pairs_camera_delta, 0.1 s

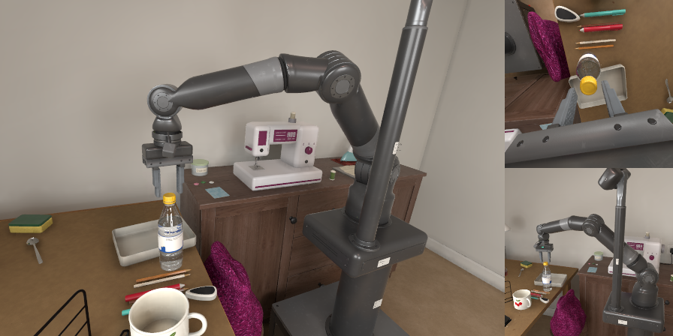R -213 56 681, -8 94 32, -83 12 -55, 44. Camera 516, 7 -95 -32

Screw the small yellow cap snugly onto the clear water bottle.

position x=+0 y=-4 z=-2 rotation rx=+0.1 ry=-0.1 rz=+0.0 grip=-30
